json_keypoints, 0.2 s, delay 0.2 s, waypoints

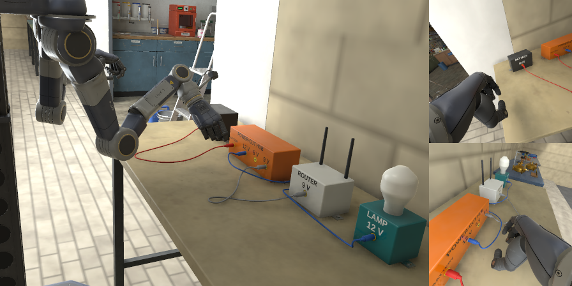R 534 -167 98, 46 0 -89, 1 -100 0, 23, tips 16 21 107, 16 74 108, 6 43 74, -10 40 66, -22 39 60. L 310 329 195, 22 -33 -92, -97 -9 -21, 5, tips 18 -32 106, 18 -62 108, 6 -43 74, -10 -40 66, -21 -39 59. Base. Camera -41 -1259 499, 43 85 -32, 90 -43 7
{"right": {"points": [479.1, -167.4, 204.2, 534.0, -145.5, 97.6, 534.2, -188.3, 97.6], "thumb": [16.1, 20.6, 106.7], "index": [16.4, 73.7, 107.8], "middle": [6.4, 43.0, 73.8], "ring": [-9.8, 40.2, 66.0], "little": [-21.7, 39.4, 59.7]}, "left": {"points": [282.9, 368.4, 305.5, 297.5, 328.2, 192.6, 321.8, 330.4, 197.8], "thumb": [17.9, -32.4, 106.1], "index": [18.0, -61.6, 107.9], "middle": [6.2, -43.1, 74.3], "ring": [-10.1, -40.4, 65.7], "little": [-21.4, -39.1, 59.5]}, "base": [0.0, 0.0, 0.000]}

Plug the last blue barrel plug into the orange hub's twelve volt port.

{"right": {"points": [425.7, -163.7, 244.4, 480.3, -137.5, 137.6, 480.5, -189.3, 137.6], "thumb": [15.4, 13.9, 108.6], "index": [15.8, 78.9, 108.8], "middle": [6.3, 43.2, 73.2], "ring": [-9.9, 40.5, 66.4], "little": [-21.5, 39.4, 59.8]}, "left": {"points": [282.0, 368.7, 305.5, 297.0, 328.3, 192.8, 321.5, 330.5, 198.0], "thumb": [17.9, -32.5, 106.1], "index": [17.9, -62.2, 107.7], "middle": [6.1, -43.1, 73.0], "ring": [-10.1, -40.4, 65.8], "little": [-21.1, -39.1, 59.5]}, "base": [0.6, -0.2, 0.000]}
